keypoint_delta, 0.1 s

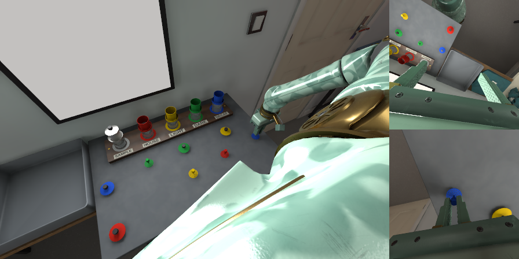R 290 590 447, -1 100 1, -89 -1 -45, 12. L -342 160 89, 0 100 0, -75 0 -66, 110. Base. Head -41 52. Camera 631, 0 79 61, 100 0 0

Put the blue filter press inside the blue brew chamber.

R492481508491500495508501504 L500500500 B500500500 E501500
